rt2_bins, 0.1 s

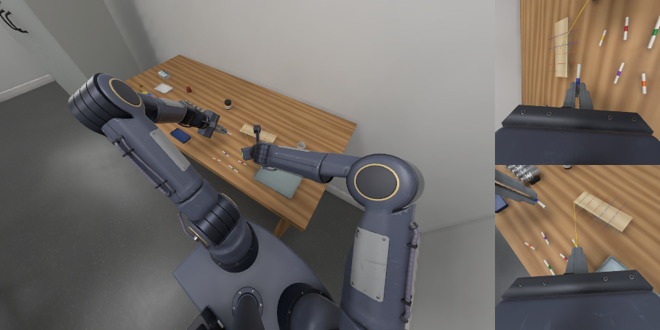R 390 355 111, 38 58 -73, 84 -55 0, 0. L 385 535 120, 63 -17 -76, -78 -12 -62, 6. Camera 25 50 699, 41 37 -83, 67 -74 0

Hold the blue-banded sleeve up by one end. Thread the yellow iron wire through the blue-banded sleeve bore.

0 120 128 128 128 127 135 255 127 129 128 128 123 113 241
